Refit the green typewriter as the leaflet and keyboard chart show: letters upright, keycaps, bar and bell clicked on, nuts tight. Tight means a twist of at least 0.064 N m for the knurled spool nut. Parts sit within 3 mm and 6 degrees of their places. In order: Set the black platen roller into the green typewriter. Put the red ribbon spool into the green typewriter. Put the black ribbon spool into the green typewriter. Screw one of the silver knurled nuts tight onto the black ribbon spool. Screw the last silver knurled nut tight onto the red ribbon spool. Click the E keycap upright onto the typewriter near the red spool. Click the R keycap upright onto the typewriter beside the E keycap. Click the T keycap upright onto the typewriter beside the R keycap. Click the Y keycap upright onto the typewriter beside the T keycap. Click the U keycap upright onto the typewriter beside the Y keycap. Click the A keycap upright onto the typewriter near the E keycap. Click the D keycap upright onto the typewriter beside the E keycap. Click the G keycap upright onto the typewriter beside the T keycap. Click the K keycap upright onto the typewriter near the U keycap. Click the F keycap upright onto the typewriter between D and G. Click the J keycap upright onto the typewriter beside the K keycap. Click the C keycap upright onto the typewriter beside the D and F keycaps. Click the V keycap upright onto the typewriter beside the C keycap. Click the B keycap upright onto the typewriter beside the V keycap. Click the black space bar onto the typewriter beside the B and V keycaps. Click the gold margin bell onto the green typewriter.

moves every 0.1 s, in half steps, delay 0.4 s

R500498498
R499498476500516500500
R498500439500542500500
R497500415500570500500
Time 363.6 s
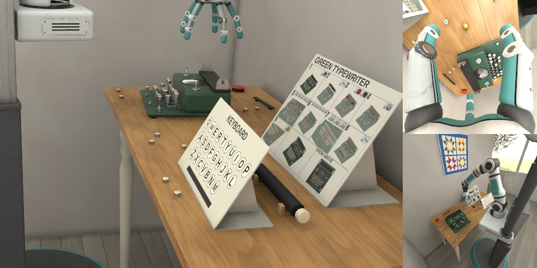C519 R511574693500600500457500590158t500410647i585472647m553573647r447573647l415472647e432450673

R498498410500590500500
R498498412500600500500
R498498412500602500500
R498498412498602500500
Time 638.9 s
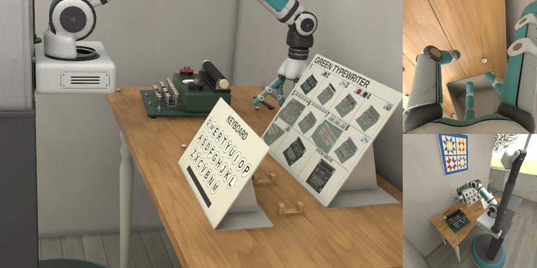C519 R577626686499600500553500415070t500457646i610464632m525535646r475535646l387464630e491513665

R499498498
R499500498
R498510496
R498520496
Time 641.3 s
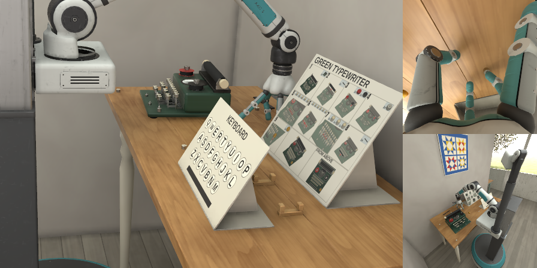C519 R568639697501600499552499414070t500457646i610464632m526534647r475535647l387464630e490515672

R499498498
hold
R499496498500492500500t500501500i502499498m498498499r501498499
R499490498502456499500t500505500m496495499r504495499
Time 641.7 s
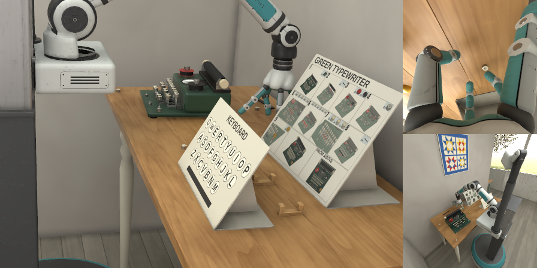C519 R568635697500600500552500414069t500457646i610464631m525534647r475535647l387464630e489512671

R499486498502418499500t500508500m494492500r505493500
R500486496500400500500t500510500m494492500r506492500
R500488496498396501500t500505500m497496500r503496500
R503490497500396500500t500505500m498497500r503496500
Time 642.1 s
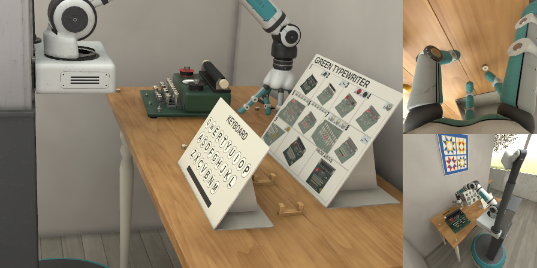C519 R568635697500600500554500416069t500457646i610464631m525534647r475534647l387464630e489512671

R503490497500398500500t500502499m498498499r501498499l501500500
R505492496500398500500t500502500m499499500r501499500l500500499
R507494495500396500500t500502499m499498499r501498499
R507496495500396500500t500500501m500500501r500500501l497499497
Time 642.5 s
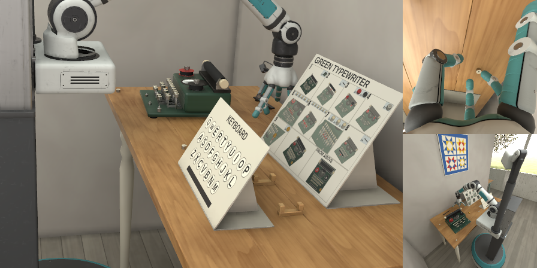C519 R568632697500600500595500469049t500467646i611464631m519526647r481527646l387464630e488511671

R507498495500398500500t500502500m499498500r501499500l497499497
R507500495500398500500t500503499i499500501m498497499r502498499l500499500
R508502494500396500500t500499500i503499497m500501500r501500500l498499498
R510504493500400500500i503499497r500500501l496499496
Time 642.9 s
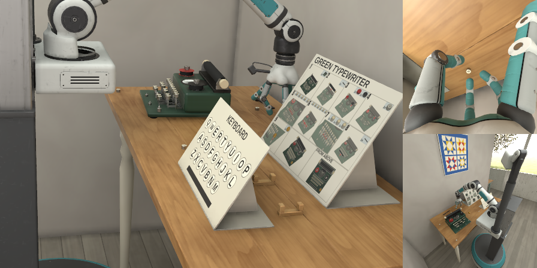C519 R569631696500600500590500544045t500469646i611464631m518524646r482525646l391465633e488511670

R514508492500406500500t500498501r499501501
R521518489500428500500
R526528485500466500500
R522526486
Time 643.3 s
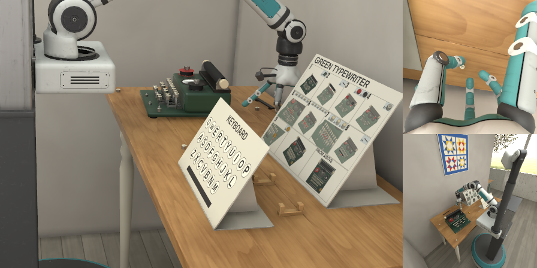C519 R571631696500600500533500594041t500471646i610464632m517523646r483524646l391464633e489513670

R510512493501500497500
R501500497
hold
R499498498500500500500
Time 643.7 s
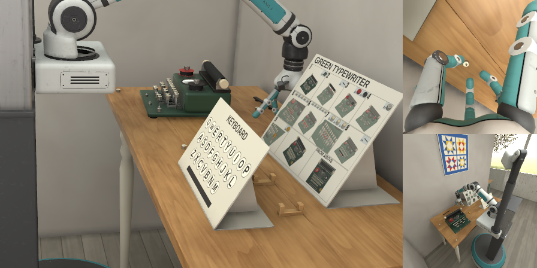C519 R576636694499600500483500599045t500469647i611464631m518525646r482525647l391465633e493518670

Rl497499497
Rl499499499
R497504499t500504500i501500499m498497500r502497500l496498496
R498518501t500507500m496494500r504494500
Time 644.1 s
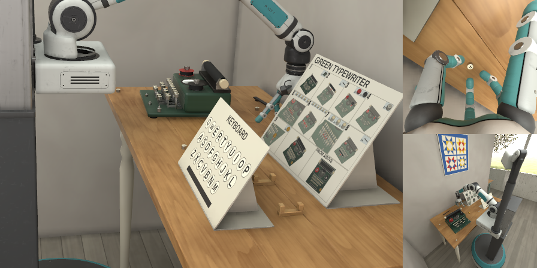C519 R577637693500600500483500598045t500469647i611464631m518525646r482525647l391465633e494520669

R498524501t500510500m494492500r506491500l496499496
R500516500t500511500i502499498m494491500r507490500
R500506500t500511500m493490500r507490500
Rt500505499m498496499r501498499
Rt500505498i500501500m497496498r503496498l497500497
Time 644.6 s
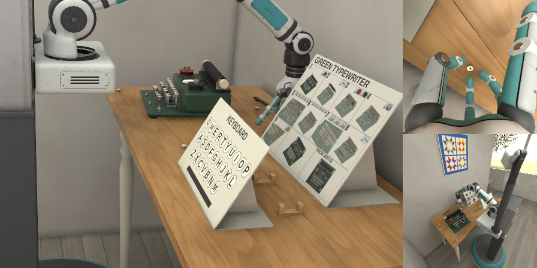C519 R577640693500600500483500598036t500474647i611464631m515521647r485521647l391464632e495521670

Rt500505498i497501503m497496498r503496498l500501500
Ri495502504l501501501
Rt500502499m498498499r502498499l501500501
Rr502498499
